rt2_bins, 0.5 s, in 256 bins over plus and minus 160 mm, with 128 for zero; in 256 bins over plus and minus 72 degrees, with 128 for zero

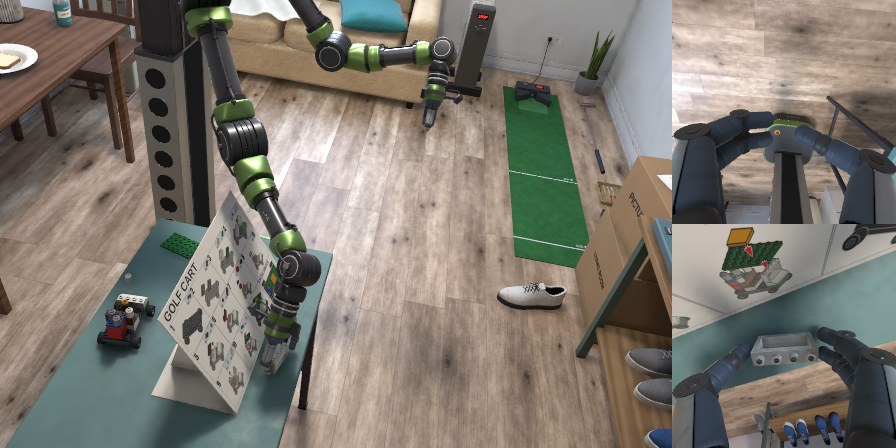R 467 -706 27, 0 0 -100, 19 98 0, 71, tips 0 -45 145, 12 44 147, -12 44 146. L 658 148 206, 0 0 -100, 5 -100 0, 20, tips 0 19 129, 12 -18 131, -12 -18 131. Base. Camera 699 -1509 1142, -13 75 -64, 96 25 10

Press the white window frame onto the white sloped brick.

0 128 128 128 128 128 128 165 128 132 124 128 124 122 128 123 122 128 128 128 128 128 128 213 128 128 128 128 128 128 128 128 128 128 128 128
